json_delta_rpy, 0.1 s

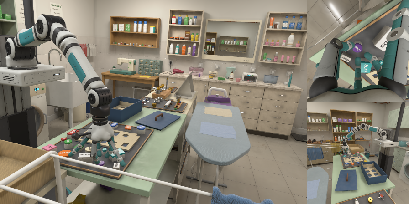R 684 -235 58, 0 0 -100, -7 100 0, 38, tips 0 -27 147, 110 -36 132, 15 22 147, -15 22 147, -110 -36 132. Base. Camera 1086 -906 519, -27 92 -27, 95 30 7

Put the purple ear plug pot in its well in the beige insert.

{"arm": {"position": {"x": 0.5, "y": -0.3, "z": -7.0}}}
